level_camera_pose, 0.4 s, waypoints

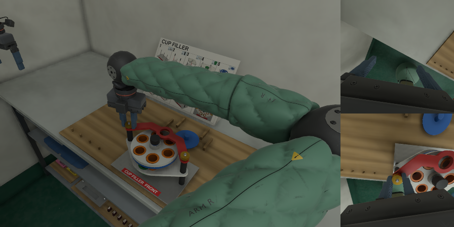R -118 488 552, 0 100 0, 96 0 -29, 25. L -624 409 800, 0 100 0, 94 0 -33, 110. Base. Camera 647, 3 62 78, 100 -4 0
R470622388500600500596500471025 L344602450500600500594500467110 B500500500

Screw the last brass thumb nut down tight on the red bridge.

R470622388500600500587500451015
